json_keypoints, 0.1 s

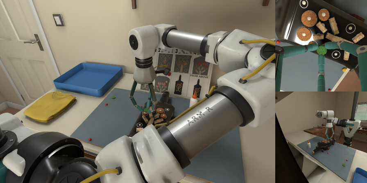R 476 -108 129, 1 1 -100, -100 -2 -1, 18, tips 0 -14 199, 15 7 199, -14 9 198. Camera 5 -362 576, 71 43 -55, 48 -87 -7
{"arm": {"points": [474.9, -109.5, 249.1, 495.6, -108.0, 129.3, 457.2, -108.8, 128.9], "thumb": [0.0, -14.3, 198.7], "index": [14.8, 7.1, 198.6], "middle": [-13.5, 8.6, 198.4]}}

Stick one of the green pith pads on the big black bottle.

{"arm": {"points": [442.2, -167.1, 249.9, 454.9, -165.8, 130.0, 431.1, -167.6, 129.9], "thumb": [0.0, -10.0, 197.1], "index": [7.8, 5.1, 196.6], "middle": [-8.7, 5.3, 196.8]}}
